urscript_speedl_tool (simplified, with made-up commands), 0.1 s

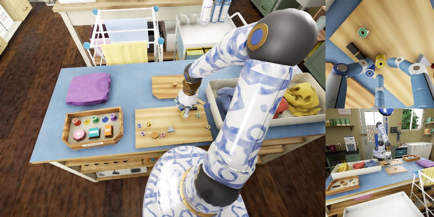R 111 675 426, -1 100 0, -90 -1 -43, 34, tips 0 -25 147, 22 13 147, -22 12 147. Base. Camera 738, 0 84 54, 100 0 0

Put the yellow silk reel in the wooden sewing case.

speedl(in_tool([0.000, 0.000, 0.000, 0.00, 0.00, 0.00]), a=5)
rq_move(193)
set_thumb([0.000, 0.000, 0.000])
set_index([0.000, 0.000, 0.000])
set_middle([0.000, 0.000, 0.000])
set_base([0.000, 0.000, 0.00])
